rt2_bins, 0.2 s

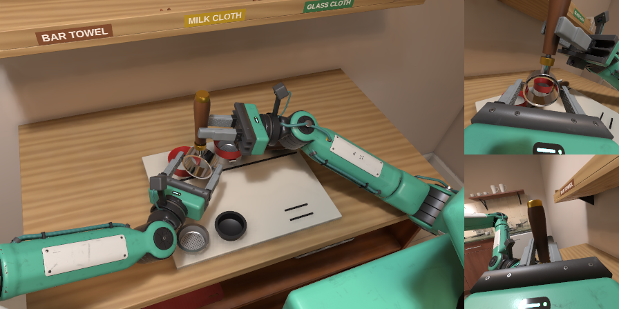R 576 85 223, 16 97 17, 99 -16 -1, 25. L 571 93 118, 73 -68 -1, -68 -73 1, 81. Base. Camera 43 282 759, 61 -31 -73, -37 -93 8

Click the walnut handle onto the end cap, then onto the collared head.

0 128 128 128 128 127 128 104 128 128 128 128 128 128 91 128 128 128
